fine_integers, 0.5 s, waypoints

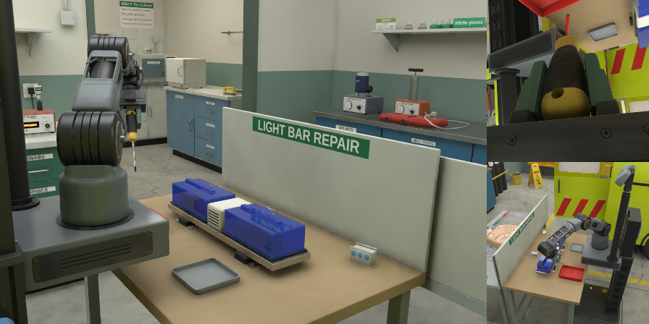R 319 420 282, -19 -57 -80, 94 -33 0, 33. Base. Camera -241 -951 513, 57 79 -23, 81 -58 2
31901,41994,28238,21773,15461,-7259,3274,0,0,0

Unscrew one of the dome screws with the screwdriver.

36779,38240,30017,30222,2969,-6251,1636,17,0,-1
